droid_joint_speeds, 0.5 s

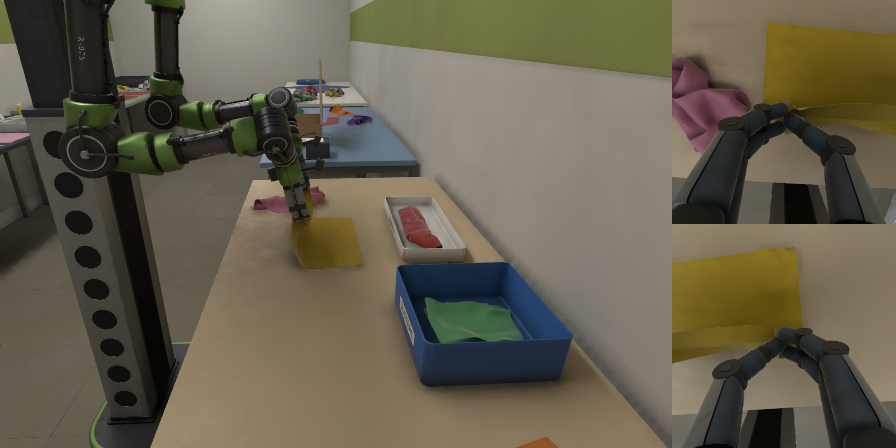R joints -6 -16 116 39 -84 92, 408 -123 128, 24 0 -97, 0 -100 0, 0, tips 0 -7 145, 12 2 145, -12 3 146. L joints -8 -17 116 38 -82 94, 404 114 128, 23 0 -97, 0 -100 0, 0, tips 0 7 145, 12 -4 146, -12 -5 146. Torso joints 732. Base. Camera 442 -1074 524, 5 91 -40, 100 -5 0

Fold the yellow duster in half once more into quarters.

[0.01, 0.12, -0.33, 0.06, 0.35, -0.31, 1.00, 0.000, 0.000, 0.000, 0.000, 0.000, 0.000, 0.000, 0.000, 0.000, 0.04, 0.12, -0.33, 0.06, 0.33, -0.33, 1.00, 0.000, 0.000, 0.000, 0.000, 0.000, 0.000, 0.000, 0.000, 0.000, 0.000, 0.000, 0.000, 0.000]
